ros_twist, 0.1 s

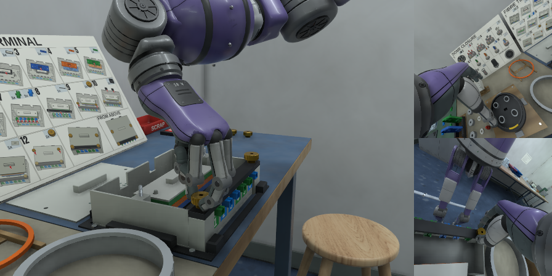R 335 36 71, 0 0 -100, -93 37 0, 16, tips 16 30 124, 23 61 125, 7 62 125, -10 40 63. L 412 353 255, 0 0 -100, -100 0 0, 96, tips 15 12 123, 21 -106 124, 4 -106 125, -13 -107 122. Base. Camera 156 400 245, 41 -88 -25, -91 -42 -1

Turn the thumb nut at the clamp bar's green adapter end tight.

right_twist: {linear: {x: 0.000, y: 0.000, z: 0.000}, angular: {x: -0.01, y: 0.00, z: -0.70}}
right_gripper: {position: 0.001}
right_thumb: {thumb_x: 0.000, thumb_y: 0.000, thumb_z: 0.000}
right_index: {index_x: 0.000, index_y: 0.000, index_z: 0.000}
right_middle: {middle_x: 0.000, middle_y: 0.000, middle_z: 0.000}
right_ring: {ring_x: 0.000, ring_y: 0.000, ring_z: -0.012}
left_twist: {linear: {x: 0.000, y: 0.000, z: 0.000}, angular: {x: 0.00, y: 0.00, z: 0.00}}
left_gripper: {position: 0.096}
left_thumb: {thumb_x: 0.000, thumb_y: 0.000, thumb_z: 0.000}
left_index: {index_x: 0.000, index_y: 0.000, index_z: 0.000}
left_middle: {middle_x: 0.000, middle_y: 0.000, middle_z: 0.000}
left_ring: {ring_x: 0.000, ring_y: 0.000, ring_z: 0.000}
cmd_vel: {linear: {x: 0.000, y: 0.000}, angular: {z: 0.00}}
